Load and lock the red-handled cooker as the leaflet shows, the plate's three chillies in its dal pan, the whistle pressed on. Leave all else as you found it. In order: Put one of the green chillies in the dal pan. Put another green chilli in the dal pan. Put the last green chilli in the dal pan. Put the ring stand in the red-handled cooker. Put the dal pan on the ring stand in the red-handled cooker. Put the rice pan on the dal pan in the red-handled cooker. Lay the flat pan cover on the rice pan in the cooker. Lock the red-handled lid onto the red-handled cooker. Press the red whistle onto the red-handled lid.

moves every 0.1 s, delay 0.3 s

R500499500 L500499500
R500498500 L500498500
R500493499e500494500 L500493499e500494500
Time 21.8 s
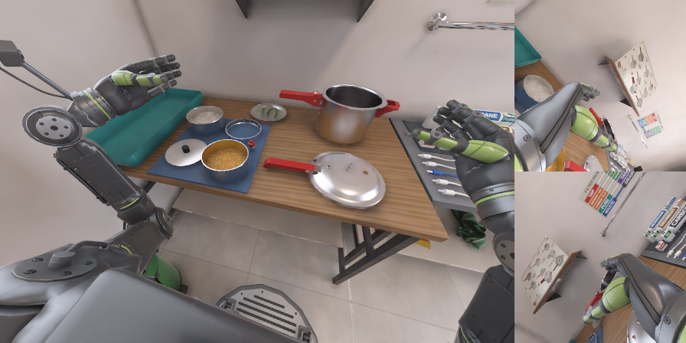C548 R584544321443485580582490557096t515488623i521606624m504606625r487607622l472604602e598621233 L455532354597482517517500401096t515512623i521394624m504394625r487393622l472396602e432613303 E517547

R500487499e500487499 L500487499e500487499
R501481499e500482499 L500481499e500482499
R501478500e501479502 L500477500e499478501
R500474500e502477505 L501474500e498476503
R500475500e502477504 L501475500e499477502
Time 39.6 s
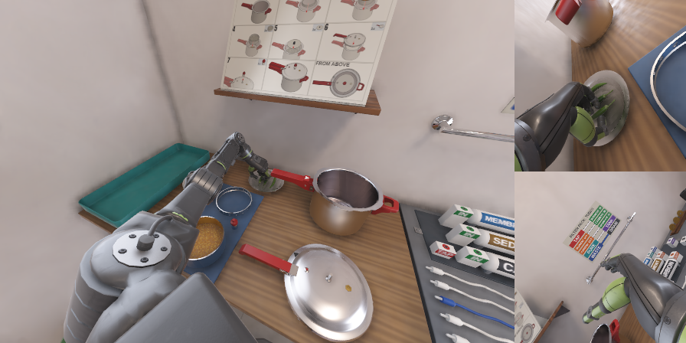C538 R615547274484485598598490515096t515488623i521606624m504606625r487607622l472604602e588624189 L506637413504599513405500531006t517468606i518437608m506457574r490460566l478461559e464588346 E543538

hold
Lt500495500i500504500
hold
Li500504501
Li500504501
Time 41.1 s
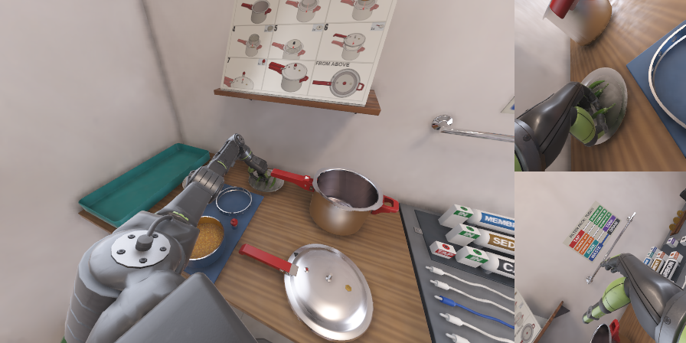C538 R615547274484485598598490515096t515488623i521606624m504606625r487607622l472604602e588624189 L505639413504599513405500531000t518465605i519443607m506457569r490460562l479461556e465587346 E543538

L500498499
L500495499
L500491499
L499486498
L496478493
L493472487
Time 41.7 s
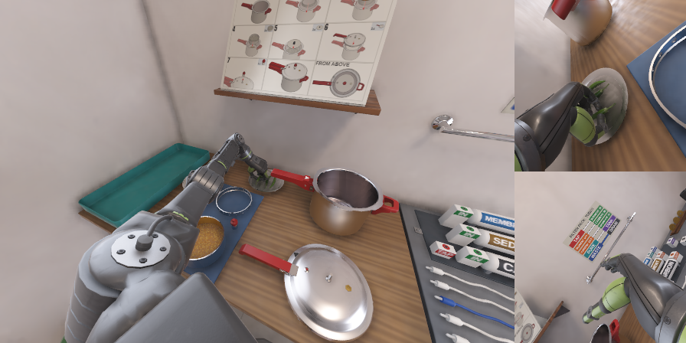C538 R615547274484485598598490515096t515488623i521606624m504606625r487607622l472604602e588624188 L505638413504599513405500531000t518465605i519443607m506457567r490459560l479460554e465587346 E543538

L486473476
L480477466
L476481460
L474483456
L473486454
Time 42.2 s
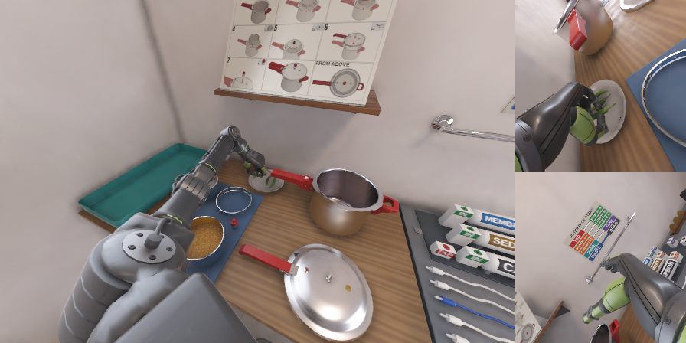C538 R615547274484485598598490515096t515488623i521606624m504606625r487607622l472604602e588624188 L501627406504599514405500531000t518465605i519443607m506457567r490459560l479460554e454591343 E543538

L473488454
L473490454
L473491454
L473492454
L472493454e475511463
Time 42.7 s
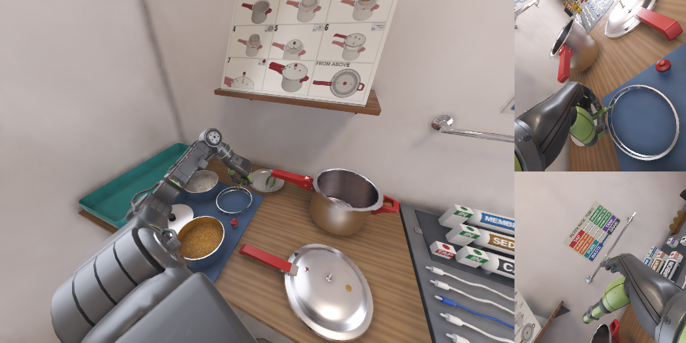C538 R615547274484485598598490515096t515488623i521606624m504606625r487607622l472604602e588624189 L487619382504599514405500531000t518465605i519443607m506457567r490459560l479460554e428597330 E543538

L472494454e474506461
L472494454e472499459
L473496454e473498456
L473498454e476497452
L475501457e480497450
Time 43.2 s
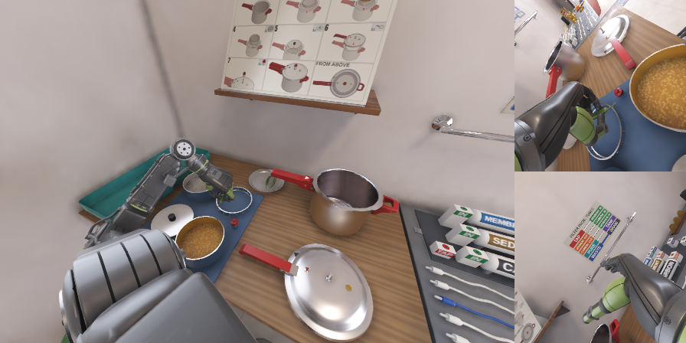C538 R615547274484485598598490515096t515488623i521606624m504606625r487607622l472604602e588624189 L472615357505599514405500531000t518465605i519443607m506457567r490459560l479460554e413603310 E543538

L477504461e484495450
L481508469e491499457
L486509477
L493507488
hold
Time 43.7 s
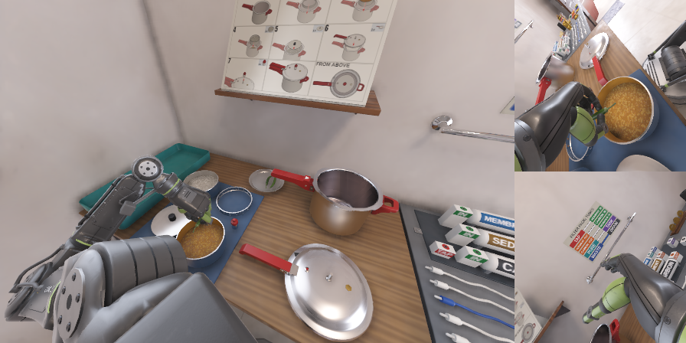C538 R615547274484485598598490515096t515488623i521606624m504606625r487607622l472604602e588624189 L458616334505599514405500531000t518465605i519443607m506457567r490459560l479460554e401601285 E543538

L501500500500500501500
hold
hold
hold
hold
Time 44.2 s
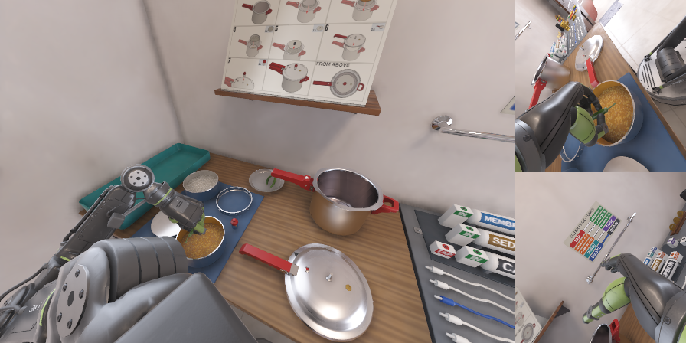C538 R615547274484485598598490515096t515488623i521606624m504606625r487607622l472604602e588624189 L455619330504599514405500531000t518465605i519443607m506457567r490459560l479460554e401602275 E543538

L501500501
L501500502
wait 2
L502500500
hold
L501501500
L500504500
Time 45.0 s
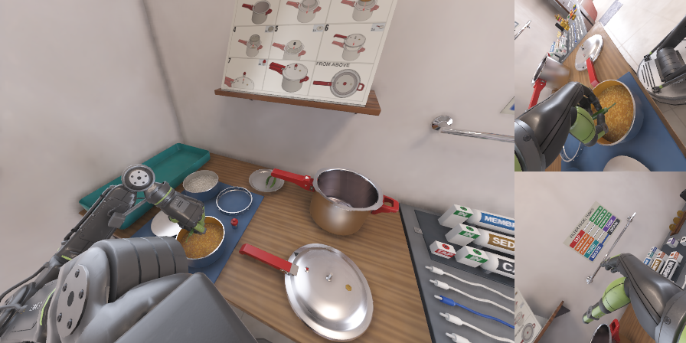C538 R615547274484485598598490515096t515488623i521606624m504606625r487607622l472604602e588624189 L455619330504599514405500531000t518465605i519443607m506457567r490459560l479460554e401602276 E543538

L501509499
L501513499
L501515500
L501513500
L501510500
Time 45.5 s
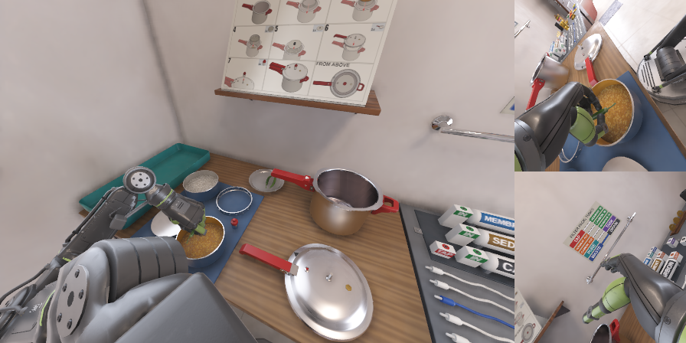C538 R615547274484485598598490515096t515488623i521606624m504606625r487607622l472604602e588624189 L455621330504599514405500531000t518465605i519443607m506457567r490459560l479460554e401603275 E543538

L501506500
L500503500t500499500i500502499l500500499
Lt500499500i500501500l500500499
L501500500t500502500i500498500l500500501
Lt500504501i500496500l500500501
